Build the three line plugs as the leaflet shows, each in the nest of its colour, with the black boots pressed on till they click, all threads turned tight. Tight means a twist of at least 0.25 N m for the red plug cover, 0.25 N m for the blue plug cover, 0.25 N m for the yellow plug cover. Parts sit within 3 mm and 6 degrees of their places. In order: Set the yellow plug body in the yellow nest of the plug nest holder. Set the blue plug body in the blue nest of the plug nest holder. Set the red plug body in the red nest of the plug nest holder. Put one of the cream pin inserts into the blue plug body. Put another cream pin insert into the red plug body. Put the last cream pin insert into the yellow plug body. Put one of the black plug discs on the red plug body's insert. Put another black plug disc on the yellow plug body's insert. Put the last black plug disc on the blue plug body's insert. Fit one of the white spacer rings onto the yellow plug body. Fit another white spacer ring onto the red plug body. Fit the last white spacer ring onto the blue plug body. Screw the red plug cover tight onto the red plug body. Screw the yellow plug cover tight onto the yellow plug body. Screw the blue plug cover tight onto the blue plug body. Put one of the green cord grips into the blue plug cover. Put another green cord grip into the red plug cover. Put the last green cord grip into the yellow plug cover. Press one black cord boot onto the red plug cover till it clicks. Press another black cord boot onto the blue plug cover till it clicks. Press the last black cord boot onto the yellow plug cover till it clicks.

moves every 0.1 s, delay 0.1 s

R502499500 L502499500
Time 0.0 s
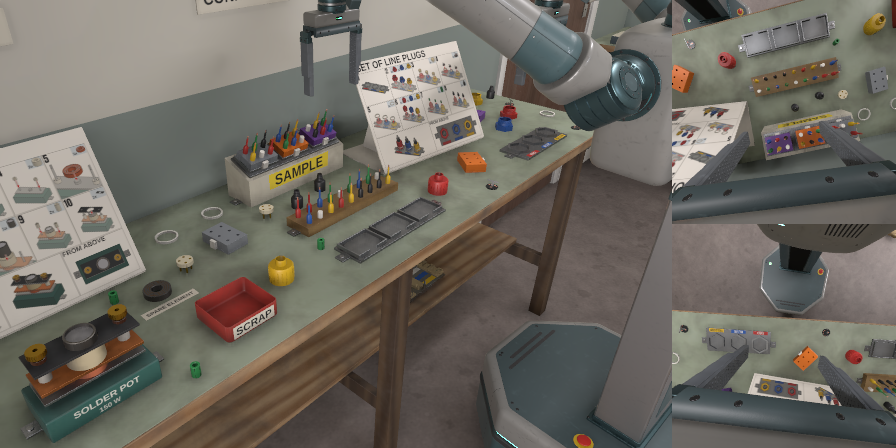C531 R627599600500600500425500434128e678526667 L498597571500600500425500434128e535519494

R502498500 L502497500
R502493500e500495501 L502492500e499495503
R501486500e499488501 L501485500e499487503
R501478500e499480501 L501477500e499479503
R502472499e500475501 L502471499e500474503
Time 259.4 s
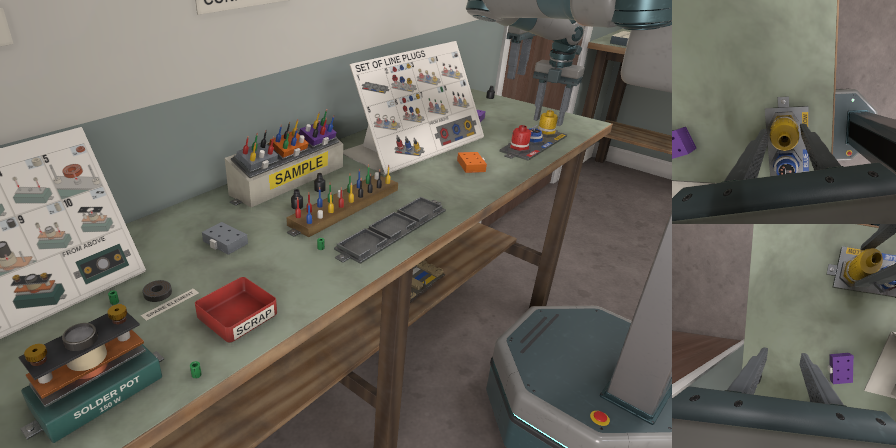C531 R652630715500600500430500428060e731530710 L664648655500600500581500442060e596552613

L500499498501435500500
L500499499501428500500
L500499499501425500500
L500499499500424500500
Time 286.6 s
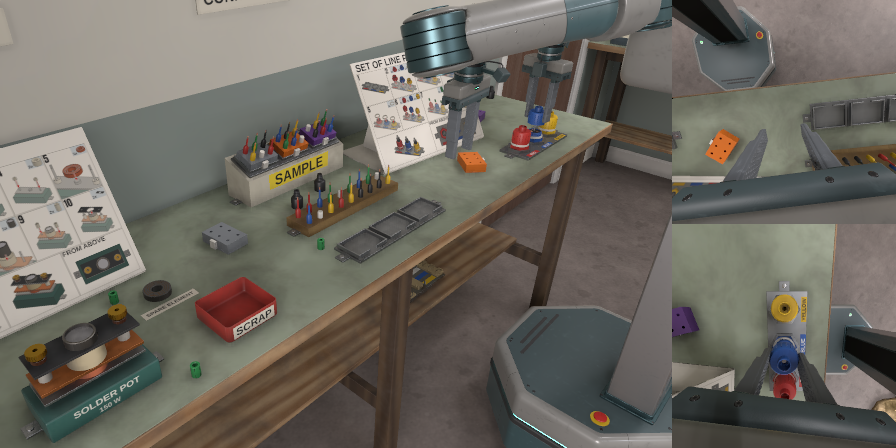C531 R648640640500600500561500420049e690536704 L574630555500600500433500426062e542548477

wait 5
R501505499501500500500
R502510499
R502516499
R501517499
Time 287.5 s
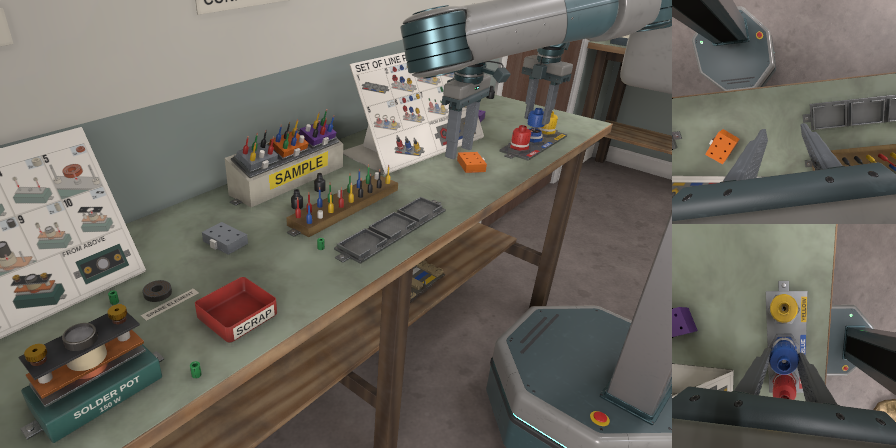C531 R649642640500600500560500420049e689537704 L574630555500600500433500426062e542548477

R501516499
R501513500
hold
hold
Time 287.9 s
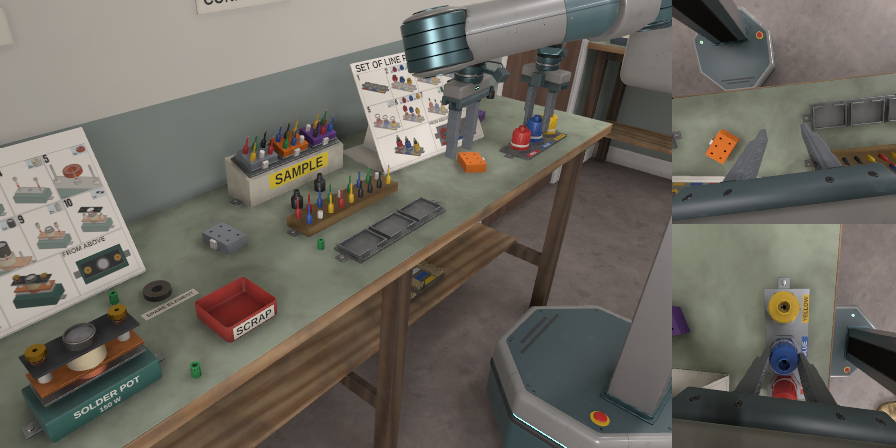C531 R649647639500600500560500420049e688542704 L574630555500600500433500426062e542548477

hold
R501502500500516500500
R501502500500534500500
R501502500500554500500e512522502
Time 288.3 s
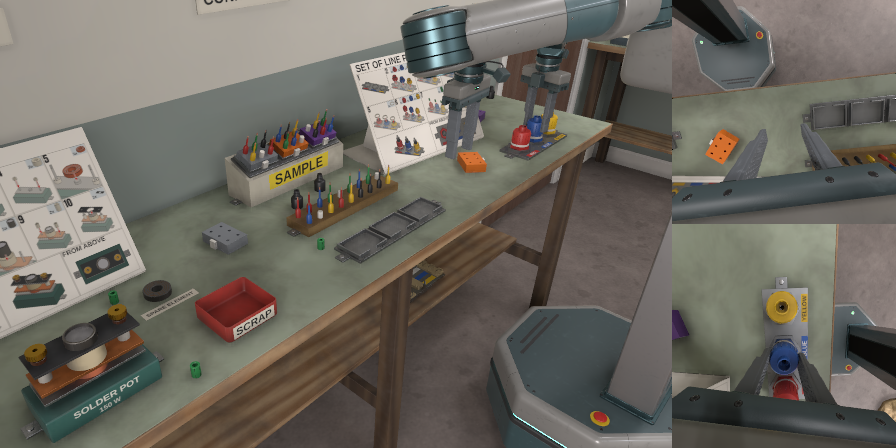C531 R649647639500600500558500418049e689542704 L574630555500600500433500426062e542548477

R501502500500567500500
R501502500500574500500
R501502500500578501500e517529501
R501502500500579501500
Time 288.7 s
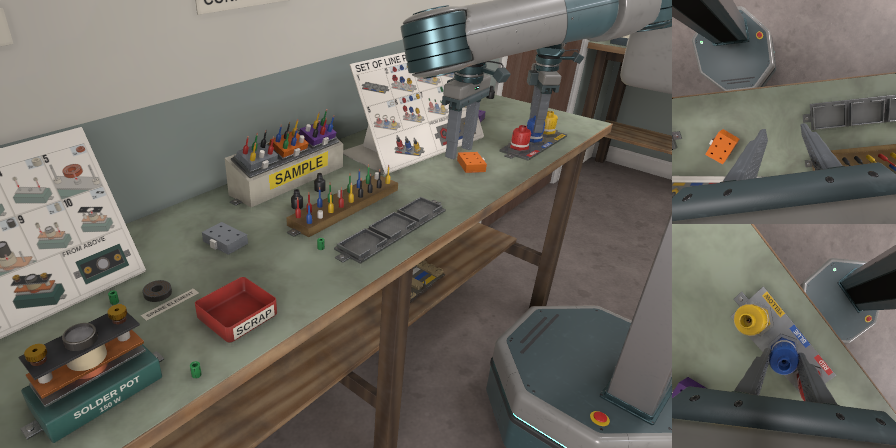C531 R649647639500600500485500401049e693550704 L574630555500600500433500426062e542548477

R501502500500580501500
R501502500500580500500
R501502500500580500500e515529497
R501502500500580501500
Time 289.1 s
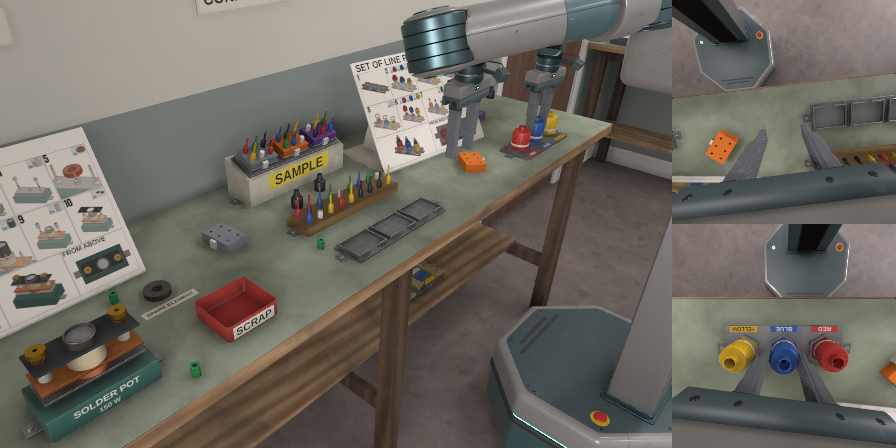C531 R649648640500600501414501448049e698559704 L574630555500600500433500426062e542548477

R501502500500581501500
R501502500500581501500e514527495
R501502499500580501500
R501502499500580501500
